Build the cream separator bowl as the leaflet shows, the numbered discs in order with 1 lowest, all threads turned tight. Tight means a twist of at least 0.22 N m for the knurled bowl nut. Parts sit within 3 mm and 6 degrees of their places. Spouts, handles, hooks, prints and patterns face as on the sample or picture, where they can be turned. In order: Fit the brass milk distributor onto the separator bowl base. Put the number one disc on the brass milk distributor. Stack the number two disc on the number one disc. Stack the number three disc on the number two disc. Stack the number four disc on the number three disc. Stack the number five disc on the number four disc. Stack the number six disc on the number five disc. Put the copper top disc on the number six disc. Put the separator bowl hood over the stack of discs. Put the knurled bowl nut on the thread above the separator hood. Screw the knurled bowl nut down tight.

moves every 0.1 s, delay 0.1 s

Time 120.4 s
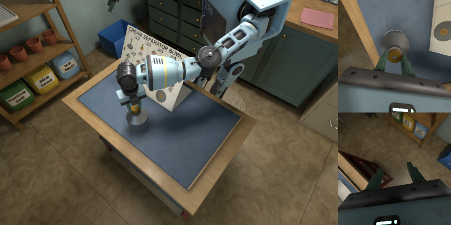C556 R403677570445582488478500598066e490621628 L460692382500600499594500533035e535638401

L500500501500530500500
L500501501500524500500
L500502501500521500500
L500503501500520500500e498504502
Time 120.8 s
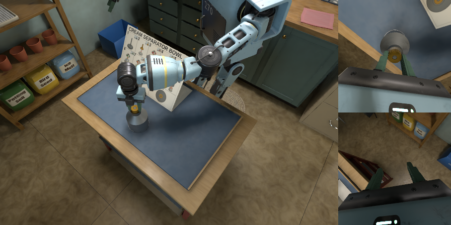C556 R403677570445582488478500598066e490621628 L460692382500600499599500484035e535638401

L500503501501520500500
L500503500501520500500
L500503500500519500500
L499503500500516500500
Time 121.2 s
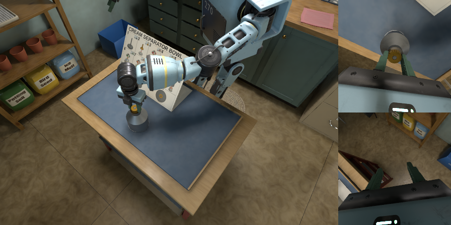C556 R403677571445582488478500598066e490621628 L460692383500600500590500457035e534638402

L500503499500513500500
L500503499500509500500
hold
hold
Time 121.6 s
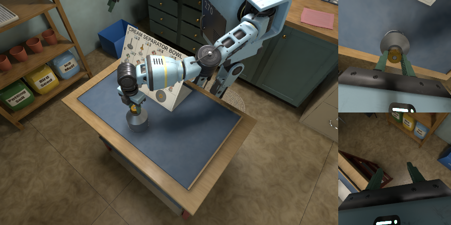C556 R403677571445583488478500598066e490621628 L460693383500600500581500442036e534638402

L500502500499501500519
hold
hold
hold
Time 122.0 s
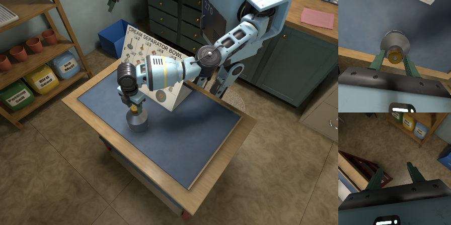C556 R403677571445583488478500598066e490621628 L460693383500600499581499441054e534638402

L500499500
L500492500
L501483500
L503477501498500504500
